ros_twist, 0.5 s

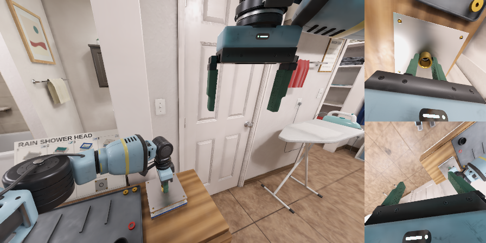R 419 -106 487, 0 0 -100, 0 100 0, 110. L 586 97 67, 0 0 -100, 91 42 0, 32. Base. Camera 182 3 543, 93 3 -36, 3 -100 0

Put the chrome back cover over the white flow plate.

right_twist: {linear: {x: 0.000, y: 0.000, z: 0.000}, angular: {x: 0.00, y: 0.00, z: 0.00}}
right_gripper: {position: 0.110}
left_twist: {linear: {x: -0.002, y: 0.000, z: -0.026}, angular: {x: 0.00, y: 0.00, z: 0.00}}
left_gripper: {position: 0.000}
cmd_vel: {linear: {x: 0.000, y: 0.000}, angular: {z: 0.000}}
